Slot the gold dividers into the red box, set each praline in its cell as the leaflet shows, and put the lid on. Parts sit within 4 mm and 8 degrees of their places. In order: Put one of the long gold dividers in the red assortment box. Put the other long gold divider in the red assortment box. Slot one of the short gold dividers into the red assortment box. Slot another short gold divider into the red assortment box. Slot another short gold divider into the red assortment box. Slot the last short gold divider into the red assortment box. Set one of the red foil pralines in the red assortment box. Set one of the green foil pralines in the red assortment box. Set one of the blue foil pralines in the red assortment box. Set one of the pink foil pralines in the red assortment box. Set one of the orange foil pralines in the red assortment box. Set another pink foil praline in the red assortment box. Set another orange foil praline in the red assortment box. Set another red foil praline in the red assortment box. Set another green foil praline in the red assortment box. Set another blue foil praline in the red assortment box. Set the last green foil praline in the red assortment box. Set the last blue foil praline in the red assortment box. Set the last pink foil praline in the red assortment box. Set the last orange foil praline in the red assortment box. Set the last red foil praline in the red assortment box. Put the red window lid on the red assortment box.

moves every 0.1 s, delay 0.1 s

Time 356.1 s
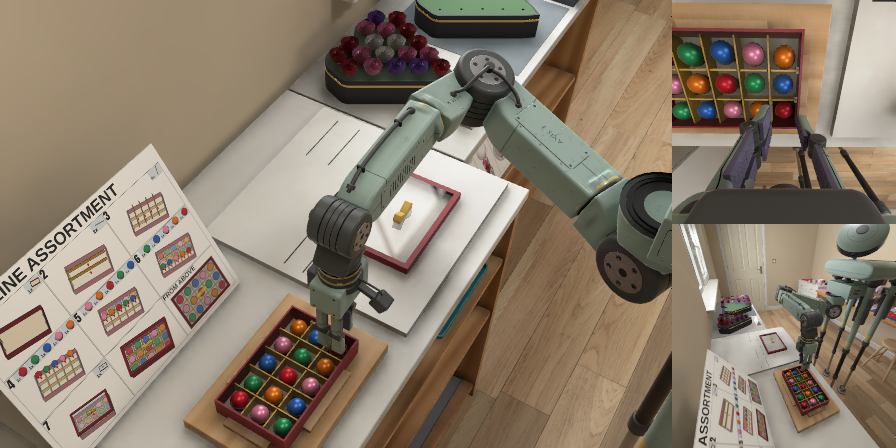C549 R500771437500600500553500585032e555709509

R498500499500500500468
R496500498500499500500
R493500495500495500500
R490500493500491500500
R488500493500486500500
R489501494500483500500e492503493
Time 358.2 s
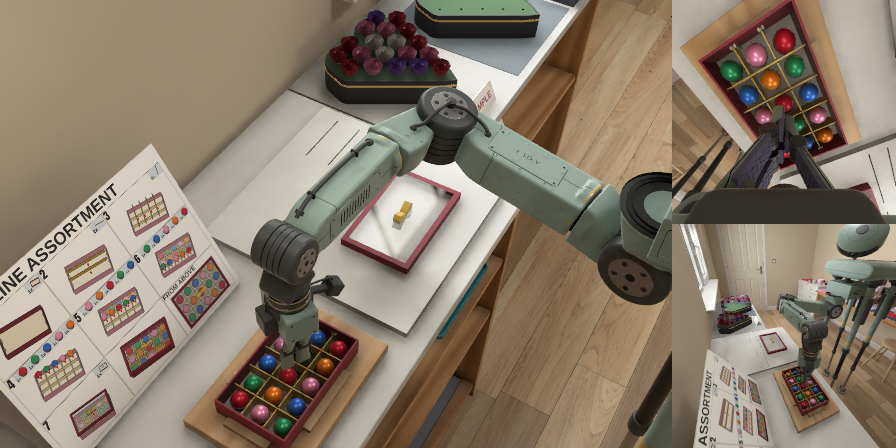C549 R482771425500600500447500585000e540716494

R491500494500482500500
R491500494500481500500
R491500495500481500500e495500492
R490501495500482500500
R491500494500482501500
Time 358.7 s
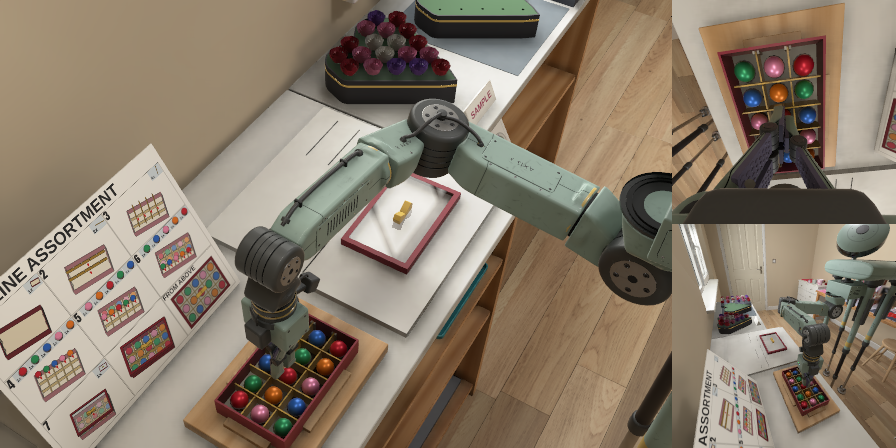C549 R477771422501600500421500562000e536718490

R491500494500482501500
R491500494500481500500
R491501494500481500500
R491501494500482500500e496500491
R490500494500482501500e495499490
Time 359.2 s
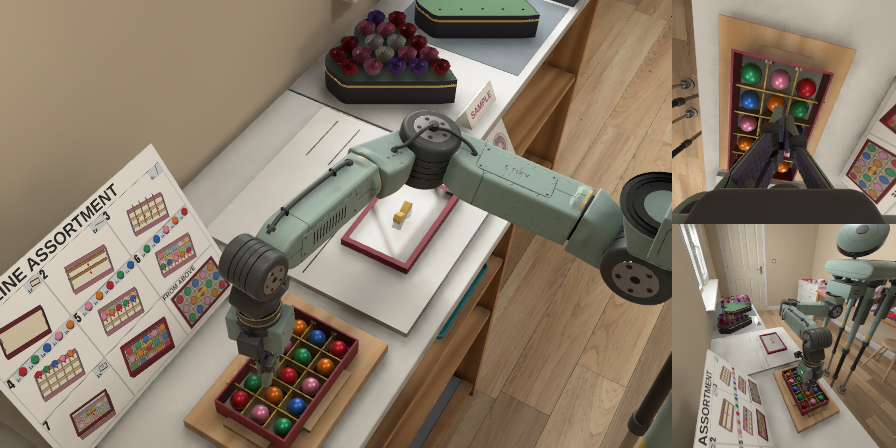C549 R472771419500600500405500531000e533720485

R488500493500483501500e495500489
R487502491500487500500
R486504491500491500500
R488506493500495500500
R492508495
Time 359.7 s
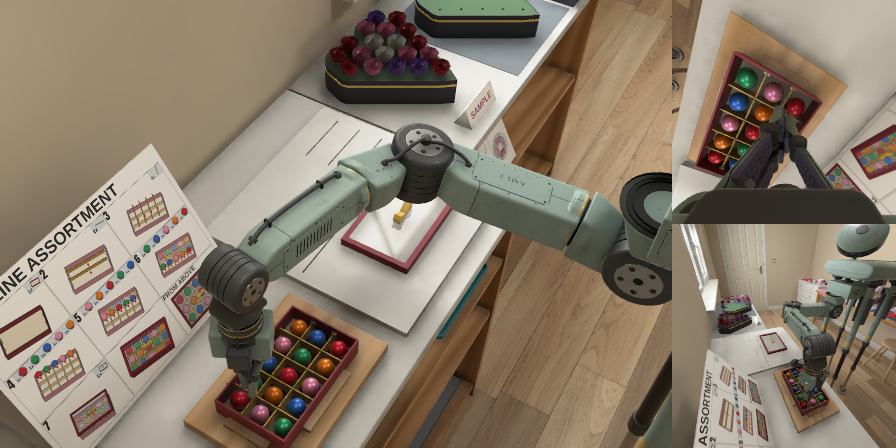C549 R465772415501600500400500504000e529721477

R497508497
R499508499
R500507500
R500505501
hold
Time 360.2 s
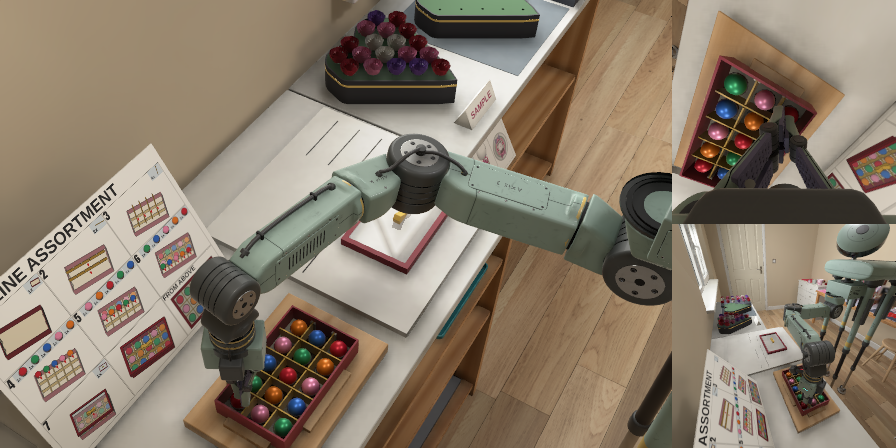C549 R463776414500600500400500503000e528723475

R500500500
hold
hold
R500502500
R500503500
R500503500
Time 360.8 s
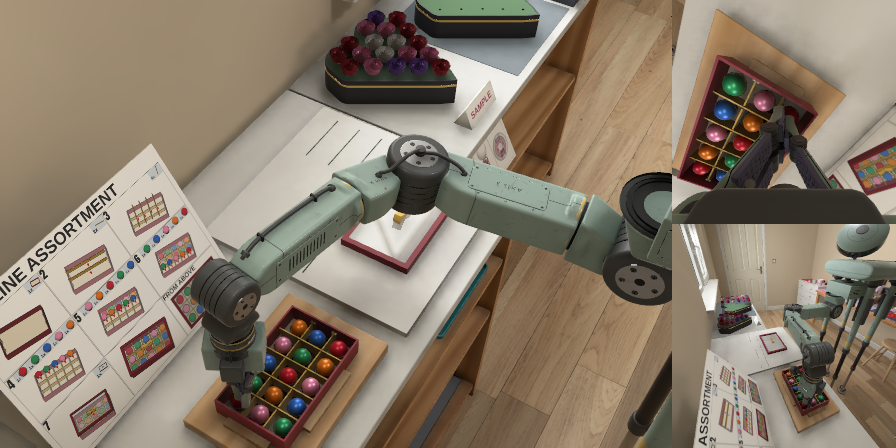C549 R463777414500600500400500503000e528724475

R500502500
hold
R500500499
R499500498
R498500498
R498501498
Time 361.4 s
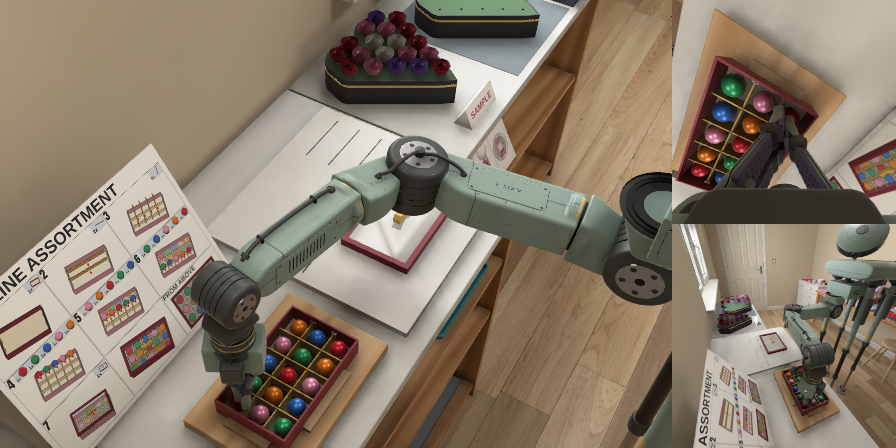C549 R463778413500600500400500503000e528724475

R498501498
hold
R499500500
R500498500
R500496500
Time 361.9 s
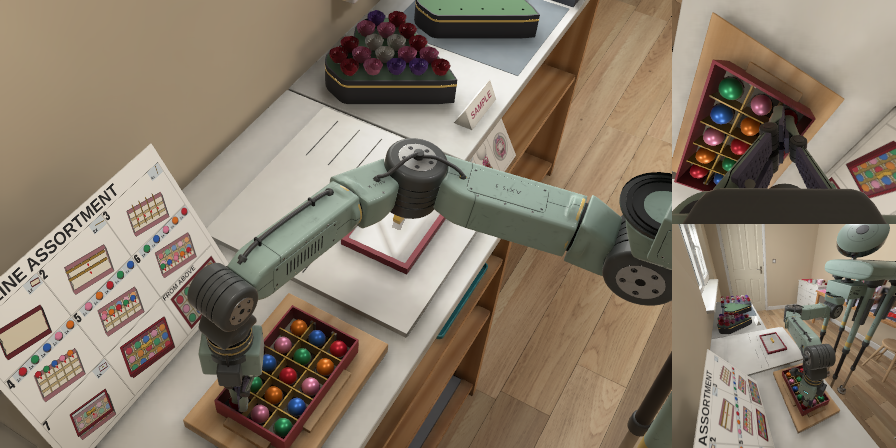C549 R462778413500600500400500503000e528724474

R500493500
R500492500
hold
R500498500
hold
